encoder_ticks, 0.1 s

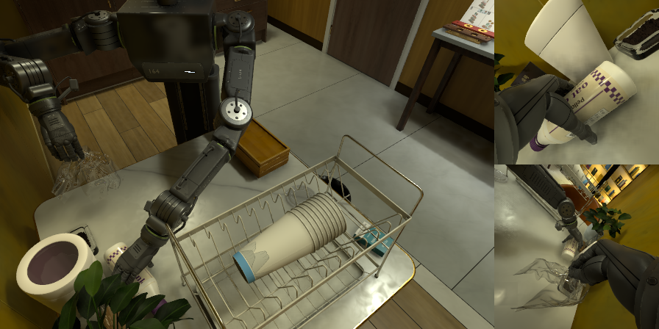R joints 83 61 -73 119 79 -66 22, 493 -170 977, 0 0 -100, 79 61 0, 0, tips 13 37 104, 19 45 106, 3 40 106, -11 39 102, -23 39 92. L joints 66 4 -74 37 81 -30 -21, 707 -23 779, 18 -16 -97, -72 65 -24, 81, tips 12 9 104, 17 -87 105, 3 -88 105, -11 -88 102, -23 -84 88. Torso joints 651. Base. Camera 1036 268 1509, -70 -3 -71, -3 100 0
2991,2741,1217,3402,2946,1297,2294,0,13,37,104,19,45,106,3,40,106,-11,39,102,-23,39,92,2804,2097,1208,2469,2969,1707,1810,81,12,9,104,17,-87,105,3,-88,105,-11,-88,102,-23,-84,88,651,0,0,2048

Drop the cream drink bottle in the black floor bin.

2991,2741,1217,3402,2946,1297,2294,0,20,77,75,15,18,92,5,27,98,-11,39,102,-23,39,92,2804,2097,1208,2468,2968,1707,1809,79,12,6,105,17,-82,106,3,-85,105,-11,-84,102,-24,-81,90,651,0,0,2048
